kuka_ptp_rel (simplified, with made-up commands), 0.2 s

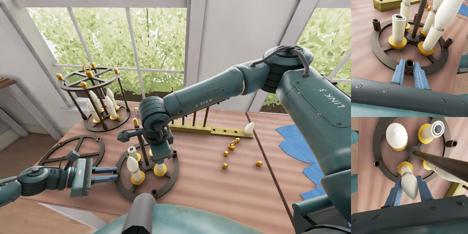R joints 100 18 -104 116 -94 76 -2, 367 -13 123, 14 2 -99, 98 16 14, 33. L joints 68 70 -106 109 -28 28 -101, 382 163 33, 16 -85 -50, -98 -18 0, 20. Torso joints 377. Base. Camera 112 -18 513, 74 -16 -66, -21 -98 0

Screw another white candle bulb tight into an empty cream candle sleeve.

R: PTP_REL {A1 -0.72, A2 2.19, A3 0.58, A4 0.57, A5 0.38, A6 -2.16, A7 -22.70}
R: GRIP(48.4)
L: PTP_REL {A1 0.05, A2 0.01, A3 -0.04, A4 0.08, A5 -0.07, A6 -0.07, A7 0.07}
L: GRIP(15.6)
